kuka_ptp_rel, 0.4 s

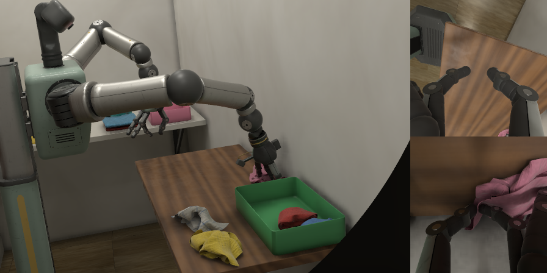R joints 100 36 -117 82 -57 -2 47, 683 -262 18, 31 0 -95, 1 100 1, 0, tips 0 -10 143, 23 90 139, 0 7 144, -23 84 143. L joints 129 50 -124 133 -71 16 -2, 401 238 117, -1 0 -100, 99 17 -1, 25, tips 0 22 145, 23 -102 129, 0 -20 146, -23 -100 131. Torso joints 648. Base. Camera -3 -1859 686, 27 92 -27, 95 -30 -9

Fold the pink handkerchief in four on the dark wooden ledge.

R: PTP_REL {A1 0.90, A2 0.17, A3 0.37, A4 0.65, A5 -1.12, A6 0.17, A7 0.37}
R: GRIP(0.2)
R: SET_index({index_x 0.0, index_y -1.0, index_z 1.1})
L: PTP_REL {A1 0.08, A2 0.11, A3 0.02, A4 0.21, A5 -0.03, A6 -0.03, A7 0.10}
L: GRIP(24.4)
